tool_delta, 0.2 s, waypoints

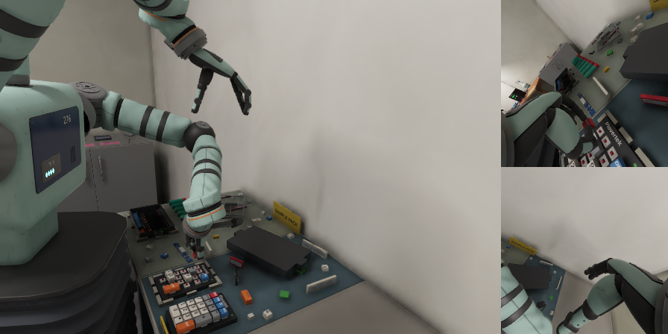R -59 72 612, 0 100 0, 99 0 12, 81, tips 13 -10 103, 18 89 104, 3 90 105. L -129 447 662, 0 100 1, 51 1 -86, 5, tips 15 -26 90, 15 -50 92, 6 -37 54. Base. Camera 1297, 1 30 95, 100 -2 0

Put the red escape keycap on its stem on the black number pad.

R500500500 L500502513499500502495t500497499i500504498m500500500 B500500500
